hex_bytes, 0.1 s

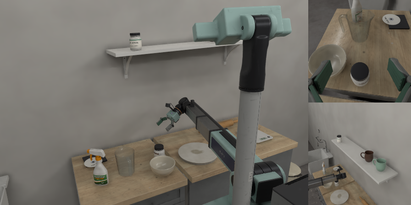R 19 663 1410, -73 51 -46, -53 1 85, 96. Camera 890, -2 33 94, 100 5 0

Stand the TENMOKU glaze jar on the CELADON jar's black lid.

7407FD86A84380C7CD000
